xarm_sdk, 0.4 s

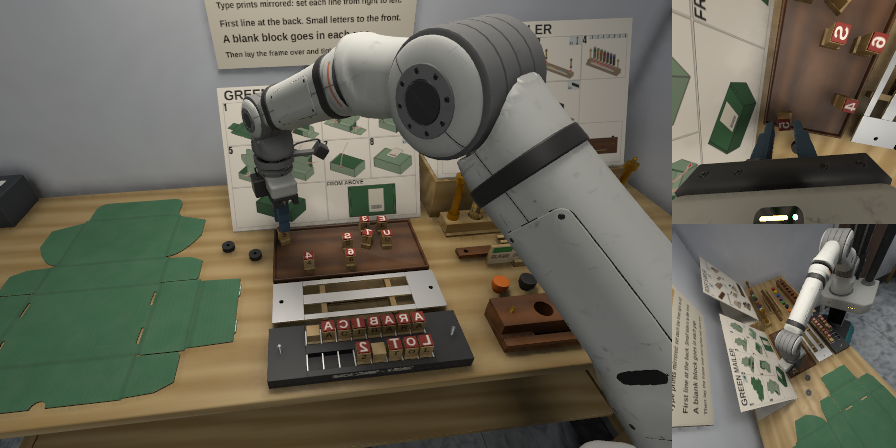R 740 -18 60, 1 0 -100, -96 29 -1, 27. Base. Camera 225 261 521, 60 -49 -63, -64 -77 -1
arm.set_servo_cartesian([739.7, -18.3, 60.3, -179.6, 0.3, -106.8])
arm.set_gripper_position(207)
base.move(0.0, 0.0, 0.0)

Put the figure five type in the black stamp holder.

arm.set_servo_cartesian([739.4, -18.2, 33.5, -180.1, 0.2, -106.3])
base.move(-0.2, 0.0, 0.0)
